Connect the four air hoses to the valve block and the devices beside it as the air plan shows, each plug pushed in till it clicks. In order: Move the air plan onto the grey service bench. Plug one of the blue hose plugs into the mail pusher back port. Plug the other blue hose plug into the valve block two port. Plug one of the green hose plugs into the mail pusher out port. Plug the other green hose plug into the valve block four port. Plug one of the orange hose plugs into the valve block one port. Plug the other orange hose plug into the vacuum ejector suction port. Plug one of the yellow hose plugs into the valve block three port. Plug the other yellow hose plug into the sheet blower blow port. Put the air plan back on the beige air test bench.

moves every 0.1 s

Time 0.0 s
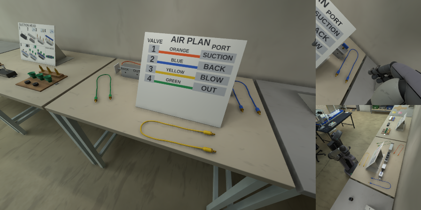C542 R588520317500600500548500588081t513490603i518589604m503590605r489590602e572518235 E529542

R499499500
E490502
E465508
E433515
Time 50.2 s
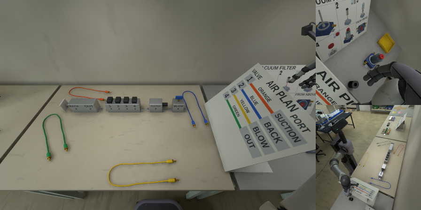C549 R626569338467595501594533497044t513511605i520568605m506567605r492534556e589538270 E500549

R475500503500500499500
R458501506500500497500t500505500i500495500m500495500
R445503508500499495500t500502500i500499500m500499500
R436509510499499493500t500509499i500495499m500496499r500500499
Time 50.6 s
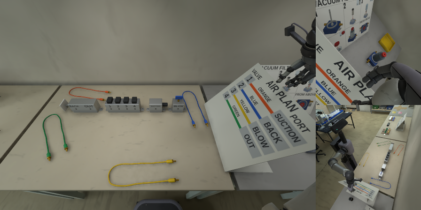C549 R613570341471596501596529497034t513516605i520563605m506562605r492534556e590537267 E500549

R431515510499498492500t500502500i500498500m500498500e493491500
R431524511499498491500t500510498i499494499m500494499r500500498e491493506
R433531510499498491500t500497500i500501500m500501500r500500501e488495511
R437538510499499490500r500500501e485497517
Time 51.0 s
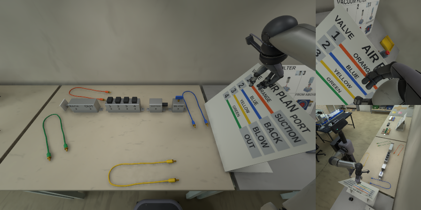C549 R592578344481598499598519499025t513521604i519559605m506559605r492534555e587534268 E500549

R440543509499499490500m500503501
R443548509499498490500
R446551508499498491500
R449553507499498491500
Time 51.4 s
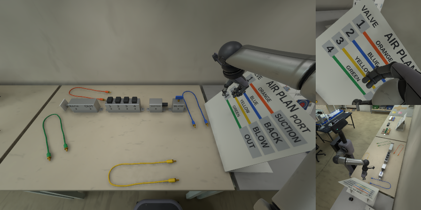C549 R577591347491600498600509500032t513517604i520561605m506561605r492534556e580533276 E500549

R451553507499498491500e470510533
R456549506500498492500e470513532
R461543505500499493500e472515529
R469534504500499494500
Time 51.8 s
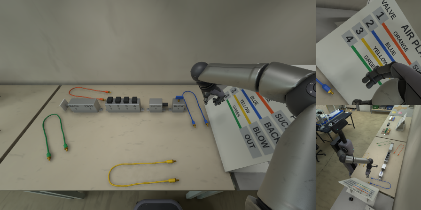C549 R563607349501600497600500502032t513517604i520561605m506561606r492534556e571537286 E500549

R477524502
R486514501
R493506500500500499500
hold
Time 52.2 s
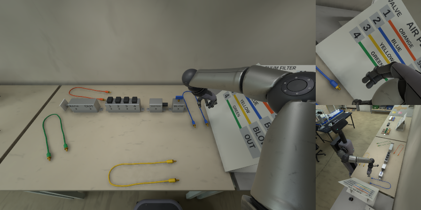C549 R557614350504600497600496502032t513517604i520561605m506561606r492534556e566539290 E500549

hold
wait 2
R499503499e500504500
R499510499e500511500
R499520499e500520500
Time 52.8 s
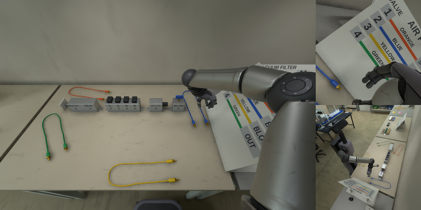C549 R557614350504600497600496502032t513517604i520561605m506561606r492534556e565539291 E500549

R499528499e500527501
R499533499e500530502
R499530499e500529501
R499529500e500528501
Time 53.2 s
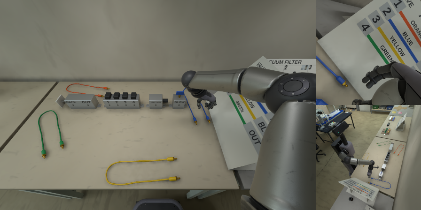C549 R557616350504600497600496502032t513517604i520561605m506561606r492534556e565540291 E500549

R499525500e500526500
R499524499e500525500
R498524499e500525499
R498525499e500526499
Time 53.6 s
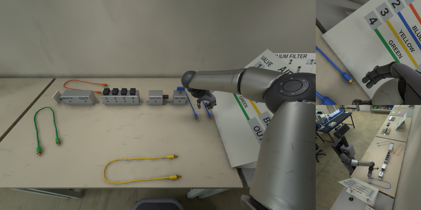C549 R557616350504600497600496502032t513517604i520561605m506561606r492534556e565539291 E500549

R499525499e500527499
R499521499e501526498
R499514499e501519498
hold
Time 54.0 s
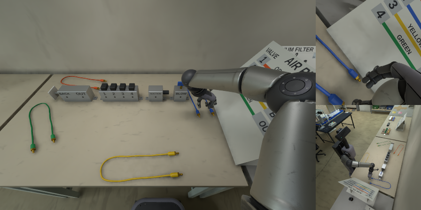C549 R557615350504600497600496502032t513517604i520561605m506561606r492534556e565540291 E500549

hold
hold
hold
R496510502
R492521505
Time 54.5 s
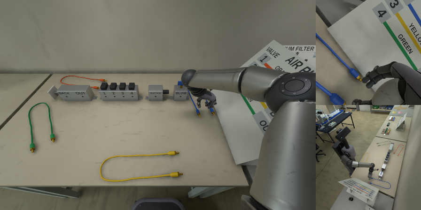C549 R557615350504600497600496502032t513517604i520561605m506561606r492534556e565540291 E500549

R490530506500499500500
R490533506
R493528504
R496522502
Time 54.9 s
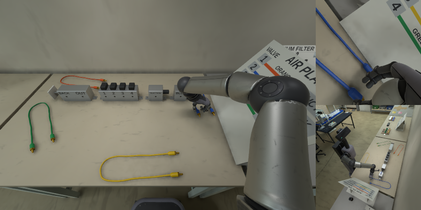C549 R554625352504600496600496503032t513517604i520561605m506561606r492534556e562545295 E500549

R498514500
Re501506502
R499502499501500500500
hold
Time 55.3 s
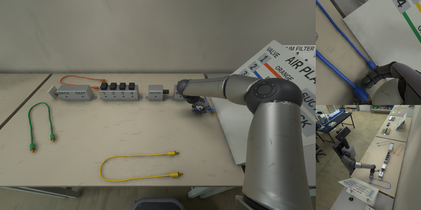C549 R554628352504600497600496503032t513517604i520561605m506561606r492534556e561547296 E500549

hold
hold
Rt500505500i500496500m500494499
hold
Rm500495500
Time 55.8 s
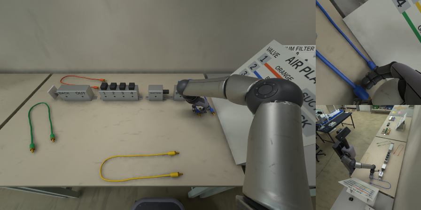C549 R554628352504600497600496503025t513520604i520559605m506557605r492534556e561547296 E500549

Rt500504500i500496500m500496500
Rt500503500i500496500m500496500
Rt500503500m500495500
Rt500503500i500496500m500495500
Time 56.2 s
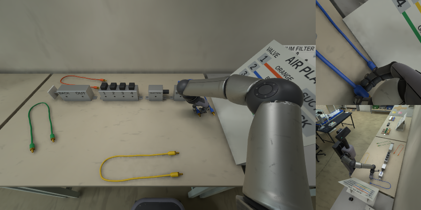C549 R554628352504600497600496503017t513524604i520554605m506552605r492534556e561547296 E500549

Rt500504500i500496500m500495500
Rt500499500m499500500
Ri500496500m500501500
Ri500496501
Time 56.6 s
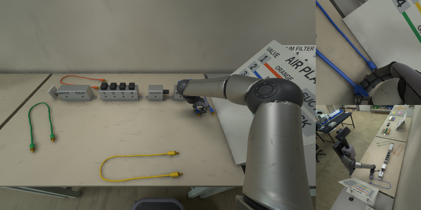C549 R554628352504600497600496503014t513524605i520551605m505551606r492534556e561547296 E500549

Ri500496500
Rt500502500i500499500m500499500
Rt500507499i499499499m500497499r500500499
Rt501512497i499497498m499495498r500500497
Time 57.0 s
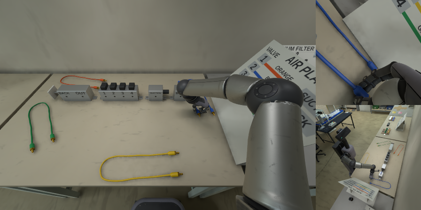C549 R554628352504600497600496503014t513523605i520549606m506551605r492534555e561547296 E500549

Ri499495498m499495498
R499499497t501511497i499494498m499494498
R500498492r500500498
R501498487m500494498r500500498
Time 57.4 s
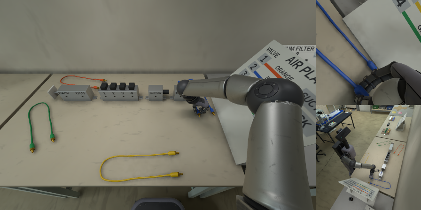C549 R554628352504600497600496503012t513525604i520549605m505550605r492534553e562546296 E500549

R501498485i499494498r500500498
R501498486
Rt500510497r500500498
hold
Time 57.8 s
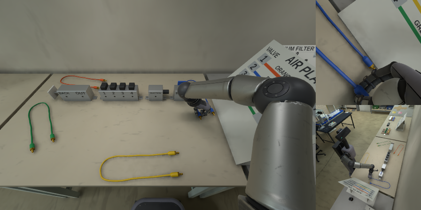C549 R555628348504600497600496503011t513525604i520549605m505550605r492534551e564544294 E500549

hold
Rr500501498
hold
Rt500508498i499496499m500496498
Rt500503499i500499499m500499499r500499501
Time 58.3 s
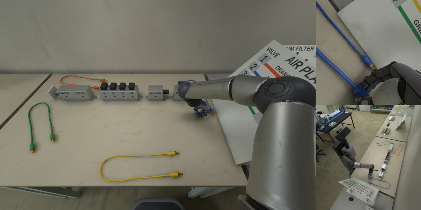C549 R555627347504600497600496503012t513525604i520549605m505550605r492535548e564544294 E500549

Rt500499500i500501500m500501500
Rt500498500i500502500m500502500
Rt500497500i500503500m500503500
Rt500496500i500505500m500504500
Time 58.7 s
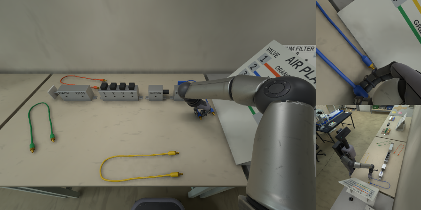C549 R555628347504600497600496503017t512522604i520551605m505552605r492533549e564544294 E500549

Rt500493500i500511500m500510500r500500503
Rt500495500r500500504
Rt500497500r500500504
Rr500500504
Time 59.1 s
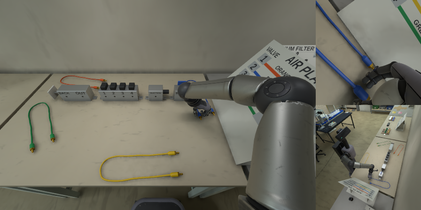C549 R555627347504600497600496503032t512517604i520561605m505561605r492533553e564544294 E500549

hold
hold
R499499500
R499497503496500499500
R498495507493500499500
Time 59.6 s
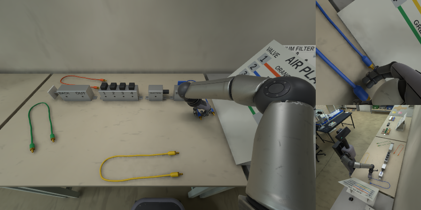C549 R555627347504600497600496503032t512517604i520562605m505562605r492533555e563544294 E500549

R498493509491500498500
R497493509491500499500
R498495506493500499500
hold
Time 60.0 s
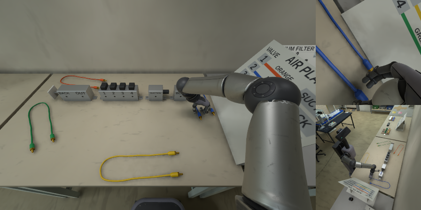C549 R554626350506599488600495503032t512517604i520562605m505562605r492533555e560547297 E500549

hold
hold
hold
R500505499500502500500
R500510499500503500500
